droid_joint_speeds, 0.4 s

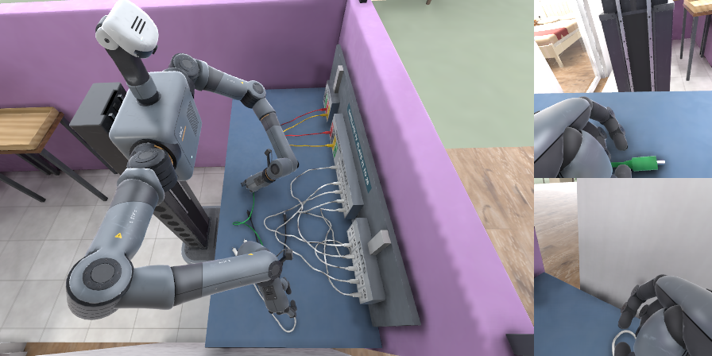R joints 91 111 -121 118 -135 55 -39, 444 -482 142, 40 11 -91, 9 -99 -8, 6, tips 17 31 108, 25 62 109, 6 44 75, -13 40 66. L joints 53 25 -82 77 -84 88 96, 303 16 13, -14 39 -91, 88 47 6, 6, tips 17 -30 107, 25 -62 109, 6 -43 75, -13 -40 67. Torso joints 757. Base. Camera 403 -569 984, -3 53 -85, 100 -1 -4

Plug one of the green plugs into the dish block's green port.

[0.00, 0.00, 0.00, 0.00, 0.00, 0.00, 0.00, 0.94, 0.000, 0.000, 0.000, 0.000, 0.000, 0.000, 0.000, 0.000, 0.000, 0.000, 0.000, 0.000, -0.03, -0.03, -0.03, -0.09, -0.03, -0.03, -0.08, 0.93, 0.000, 0.000, 0.000, 0.000, 0.000, 0.000, 0.000, 0.000, 0.000, 0.000, 0.000, 0.000, 0.000, 0.000, 0.000, 0.000]
